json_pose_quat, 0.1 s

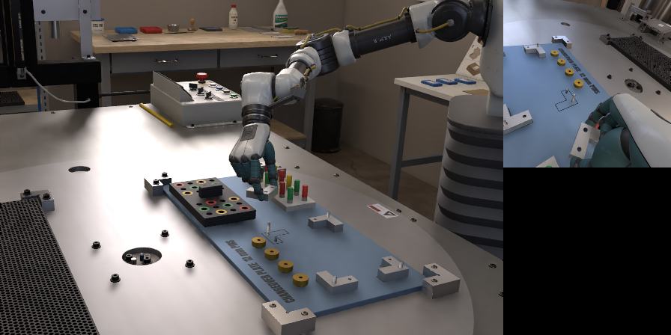R 456 -493 62, 5 33 -94, 99 -16 -1, 29, tips 15 16 124, 15 76 125, 6 45 62, -10 42 56, -22 41 51. Base. Camera 1616 -157 533, -90 -29 -33, -32 95 4
{"arm": {"position": [0.456, -0.493, 0.062], "rotation": [0.113, -0.750, -0.640, -0.127], "gripper": 0.029, "thumb": [0.015, 0.016, 0.124], "index": [0.015, 0.076, 0.125], "middle": [0.006, 0.045, 0.062], "ring": [-0.010, 0.042, 0.056], "little": [-0.022, 0.041, 0.051]}, "base": [0.000, 0.000, 0.000]}

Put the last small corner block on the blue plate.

{"arm": {"position": [0.470, -0.486, 0.062], "rotation": [0.092, -0.832, -0.526, -0.146], "gripper": 0.014, "thumb": [0.016, 0.033, 0.121], "index": [0.017, 0.057, 0.121], "ring": [-0.010, 0.043, 0.056], "little": [-0.021, 0.041, 0.051]}}
